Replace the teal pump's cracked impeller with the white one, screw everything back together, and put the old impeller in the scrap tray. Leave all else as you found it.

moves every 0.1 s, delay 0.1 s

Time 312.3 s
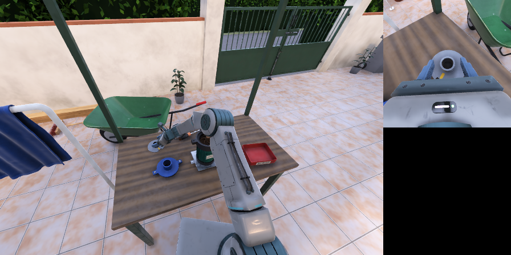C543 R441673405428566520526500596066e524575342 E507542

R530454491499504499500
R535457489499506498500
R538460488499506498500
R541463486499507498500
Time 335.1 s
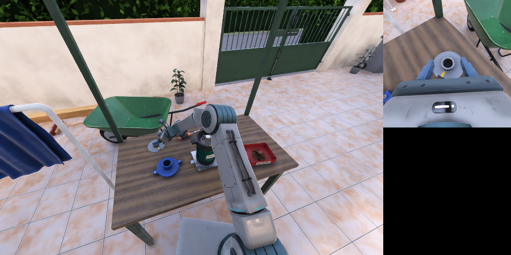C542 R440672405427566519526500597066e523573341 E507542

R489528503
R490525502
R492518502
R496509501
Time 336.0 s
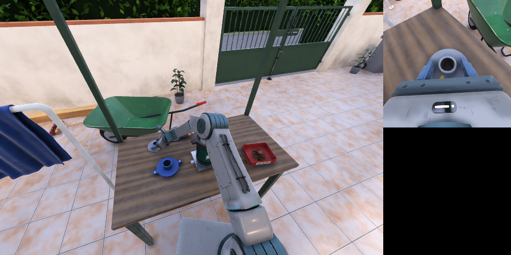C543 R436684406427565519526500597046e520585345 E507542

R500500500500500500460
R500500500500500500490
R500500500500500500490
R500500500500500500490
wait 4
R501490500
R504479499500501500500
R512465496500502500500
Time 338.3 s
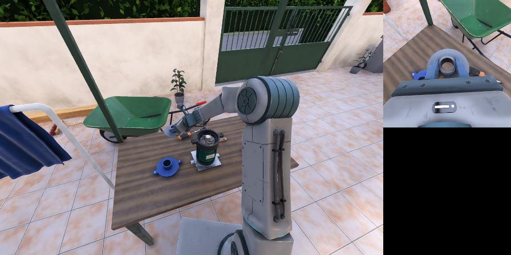C543 R475634395435567536548500588040e541538312 E507542

R550476485500507500500
R551480484500506501500
R552485484500506501500
R553493484500505501500
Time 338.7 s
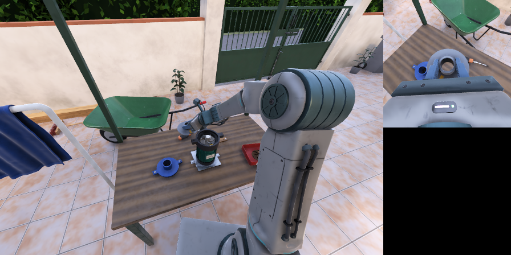C542 R495624388438566542556500583040e545529297 E507542

R551501484500505500500
R543512487500504500500
R531519491500503500500
R517522496
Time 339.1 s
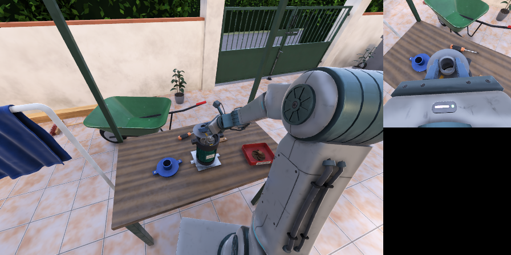C542 R515624382441566547562500578040e549526289 E507542

R506518499
R501511500
hold
hold
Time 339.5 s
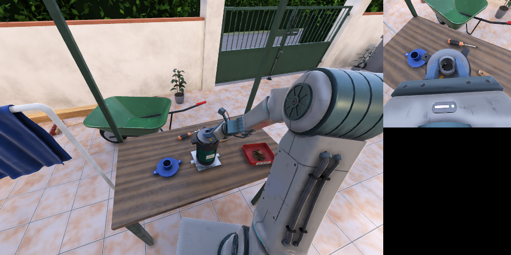C543 R520631381441566547563500578040e552528293 E507542

hold
R500503500
R500507500
R500510500
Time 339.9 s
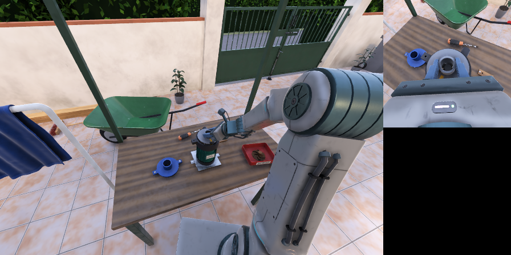C542 R520632381441566548563500578040e552528293 E507542

R500511500
R500510500
R500510500
hold
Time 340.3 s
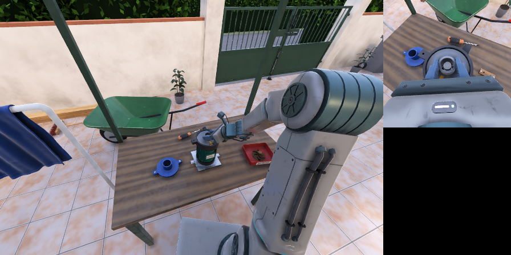C543 R520636381441566547563500578040e553530296 E507542

R500502500
hold
hold
R500502500500500500526
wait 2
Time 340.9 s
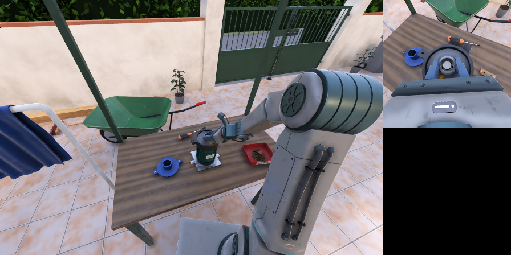C542 R520637381441565548563500578051e553530297 E507542

hold
hold
hold
R504488497500500500512
R508476493
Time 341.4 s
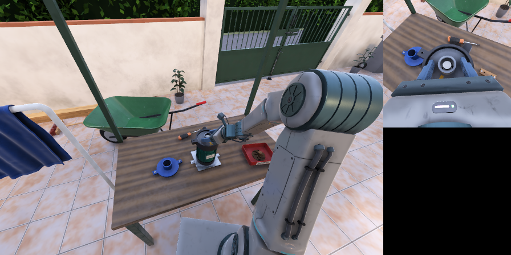C543 R520637381441565548563500578068e554530297 E507542

R510463487
R507459483
R491462475500499500500
R473471469500498500500
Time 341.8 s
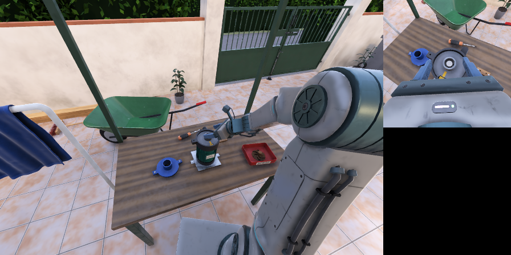C543 R523622375441565548563500578078e550525285 E507542

R458486467500497500500
R452500470500497500500
R450514476499497500500
R451523481499497500500
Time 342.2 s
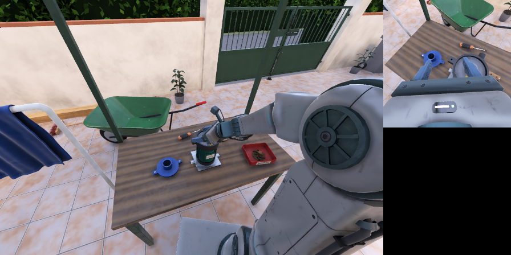C542 R503619362440566545560500580078e542522270 E507542

R453532487500497500500
R456538492500496500500
R460543496500496500500
R464546499500497500500
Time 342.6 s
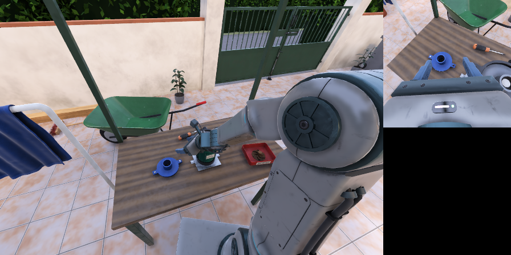C542 R487632358438566542556500583078e541523278 E507542

R467548501500498500500
R470549504500498500500
R473550507500497500500
R477548508
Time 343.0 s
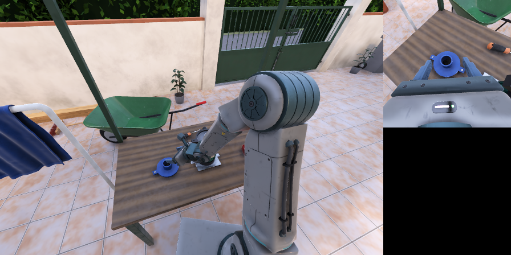C543 R474651358436566540553500585078e537532302 E507542

R483540507500499500500
R488528505500499500500
R494514503
hold
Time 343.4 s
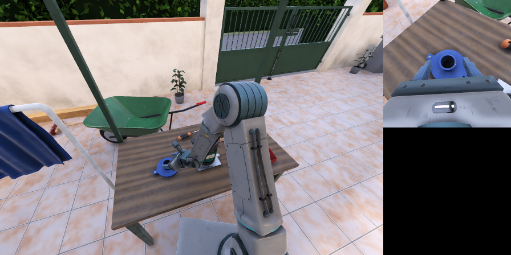C543 R467666361436566538551500586078e528544318 E507542

hold
R501499500
hold
hold
R497509502
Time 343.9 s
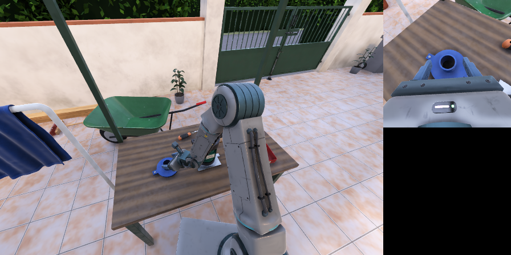C543 R467667361436566538551500586078e527545319 E507542

R494518504
R490526506
R489527506501500501500
R491524506
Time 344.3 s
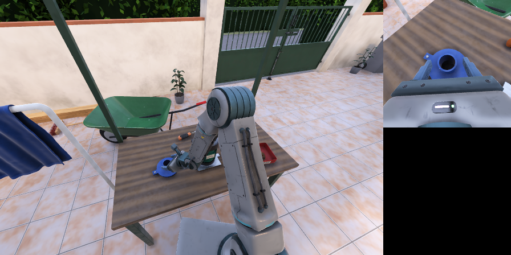C543 R465673362436566538551500586078e524550324 E507542

R494518504
R497509502
hold
hold
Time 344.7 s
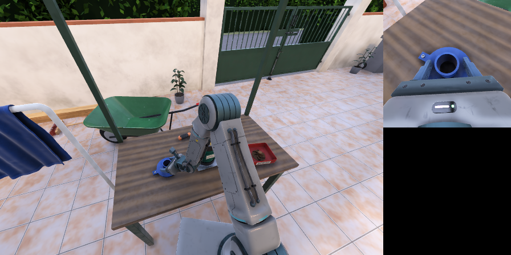C543 R462681364435565539551500586078e519557329 E507542

R500500500
R500500500500500500460
R500500500500500500460
R500500500500500500460
R500500500500500500490
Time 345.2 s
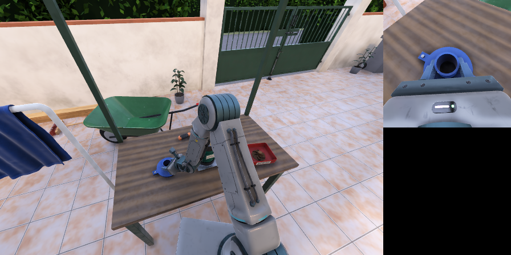C543 R462681364435565539551500586052e519557329 E507542

R500500500500500500490
R500500500500500500490
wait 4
R500488500
R501474499
R503457497500501500500
